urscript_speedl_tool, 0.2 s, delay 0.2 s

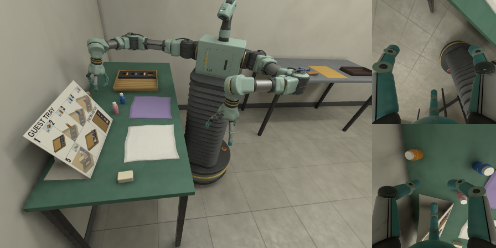R -514 557 999, -19 98 -3, 94 17 -31, 64, tips 0 -40 146, 34 20 147, -34 20 147. L 220 546 628, 0 100 0, -95 0 31, 142, tips 0 82 147, 71 -41 147, -71 -41 147. Base. Camera 715, 5 64 77, 100 -7 0

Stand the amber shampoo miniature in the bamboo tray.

speedl(in_tool([0.027, -0.134, 0.061, 0.02, -0.02, 0.00]), a=5) # right
rq_move(140) # right
set_thumb([0.000, 0.000, 0.000]) # right
set_index([0.000, 0.000, 0.000]) # right
set_middle([0.000, 0.000, 0.000]) # right
speedl(in_tool([0.000, 0.000, 0.000, 0.00, 0.00, 0.00]), a=5) # left
rq_move(0) # left
set_thumb([0.000, 0.000, 0.000]) # left
set_index([0.000, 0.000, 0.000]) # left
set_middle([0.000, 0.000, 0.000]) # left
set_base([0.000, 0.000, 0.00])
